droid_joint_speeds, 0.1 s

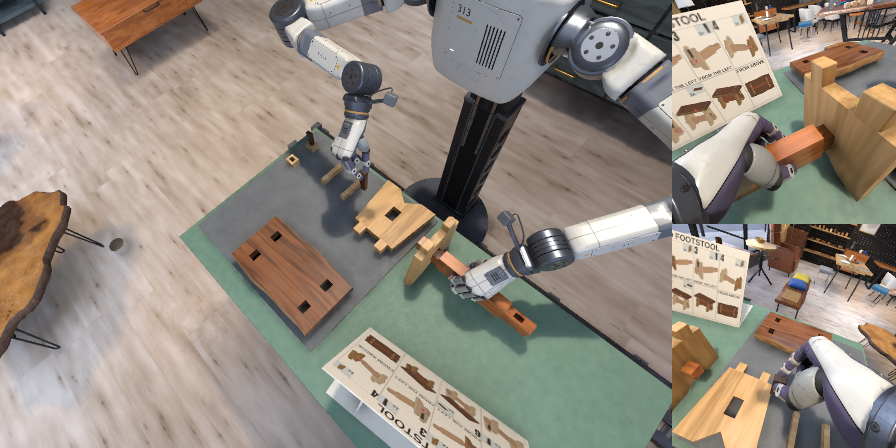R joints 72 44 -82 129 41 -71 96, 475 -43 220, -1 39 -92, 100 0 -1, 1, tips 15 34 123, 17 55 125, 6 45 63, -10 43 56, -22 41 51. L joints 40 78 -71 112 66 -21 43, 469 284 81, -4 -44 -90, -100 9 0, 24, tips 15 -26 124, 19 -65 125, 4 -65 125, -12 -63 121, -29 -61 109. Torso joints 802. Base. Camera 838 333 946, -26 -39 -88, -71 70 -10

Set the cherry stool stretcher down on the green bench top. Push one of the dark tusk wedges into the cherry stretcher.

[0.26, -0.78, -0.10, -0.27, 0.02, -0.39, 0.38, 1.00, 0.000, 0.000, 0.000, 0.000, 0.000, 0.000, 0.000, 0.000, 0.000, 0.000, 0.000, 0.000, 0.000, 0.000, 0.000, 0.01, 0.00, 0.00, 0.00, 0.02, 0.00, -0.02, 0.91, 0.000, 0.000, 0.000, 0.000, 0.000, 0.000, 0.000, 0.000, 0.000, 0.000, 0.000, 0.000, 0.000, 0.000, 0.000, -0.004, 0.000, 0.000, 0.00]
